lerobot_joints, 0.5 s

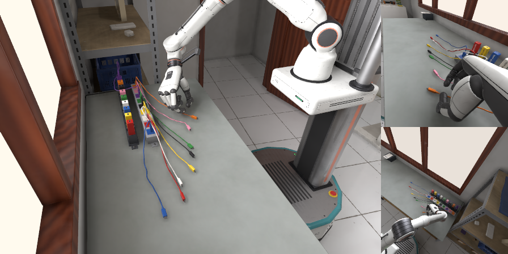R joints 26 51 87 -108 -75 109, 608 -77 30, -31 34 -89, 74 67 0, 8, tips 24 46 154, 25 88 157, 9 62 105, -14 57 93, -31 56 85. Torso joints 566. Base. Camera 882 820 651, -25 -76 -61, -95 31 0
{"j1.pos": 26.4, "j2.pos": 50.5, "j3.pos": 87.2, "j4.pos": -108.1, "j5.pos": -75.3, "j6.pos": 109.5, "grip.pos": 6, "thumb_x.pos": 24.2, "thumb_y.pos": 45.7, "thumb_z.pos": 154.5, "index_x.pos": 25.0, "index_y.pos": 87.6, "index_z.pos": 156.9, "middle_x.pos": 8.6, "middle_y.pos": 61.8, "middle_z.pos": 105.3, "ring_x.pos": -14.0, "ring_y.pos": 56.7, "ring_z.pos": 93.4, "little_x.pos": -30.6, "little_y.pos": 55.6, "little_z.pos": 85.0, "t1.pos": 565.7, "forward.pos": 0.0, "left.pos": 0.0, "turn_left.pos": 0.0}

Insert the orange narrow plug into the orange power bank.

{"j1.pos": 25.9, "j2.pos": 49.4, "j3.pos": 90.4, "j4.pos": -107.6, "j5.pos": -73.2, "j6.pos": 107.6, "grip.pos": 6, "thumb_x.pos": 24.2, "thumb_y.pos": 45.4, "thumb_z.pos": 155.3, "index_x.pos": 24.7, "index_y.pos": 87.6, "index_z.pos": 156.9, "middle_x.pos": 8.3, "middle_y.pos": 61.9, "middle_z.pos": 105.5, "ring_x.pos": -14.1, "ring_y.pos": 56.9, "ring_z.pos": 94.0, "little_x.pos": -30.4, "little_y.pos": 55.6, "little_z.pos": 85.1, "t1.pos": 565.7, "forward.pos": 0.0, "left.pos": 0.0, "turn_left.pos": 0.0}
